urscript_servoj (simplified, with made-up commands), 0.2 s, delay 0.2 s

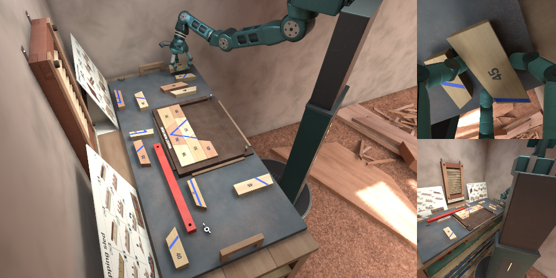R joints 2 57 47 41 -102 97, 650 48 73, 0 0 -100, 0 -100 0, 54, tips 0 -33 152, 35 20 153, -28 16 151. Torso joints 665. Base. Camera -235 1043 872, 40 -57 -72, -82 -58 1
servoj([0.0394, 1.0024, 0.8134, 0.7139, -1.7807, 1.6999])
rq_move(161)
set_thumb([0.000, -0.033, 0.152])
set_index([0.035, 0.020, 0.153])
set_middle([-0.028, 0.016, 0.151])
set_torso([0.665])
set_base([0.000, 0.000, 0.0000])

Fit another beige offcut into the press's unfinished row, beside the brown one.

servoj([-0.0569, 1.1118, 0.7772, 0.5907, -1.9155, 1.3602])
rq_move(187)
set_thumb([0.000, -0.028, 0.150])
set_index([0.020, 0.011, 0.148])
set_middle([-0.020, 0.012, 0.149])
set_base([0.000, 0.000, 0.0002])
